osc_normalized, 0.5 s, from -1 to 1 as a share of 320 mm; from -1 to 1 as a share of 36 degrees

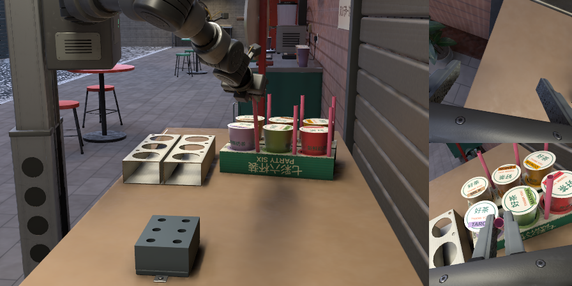R 515 -200 247, 41 78 -48, 86 -50 -7, 11. L 533 450 307, 61 -5 -79, -9 -100 -1, 104. Base. Camera 252 -1611 469, 10 97 -24, 99 -11 0

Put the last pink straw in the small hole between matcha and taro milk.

[0.071, 0.179, 0.004, -0.475, 0.182, 0.001, 0.85, 0.000, 0.000, 0.000, 0.000, 0.000, 0.000, -0.89, 0.000, 0.000, 0.000]
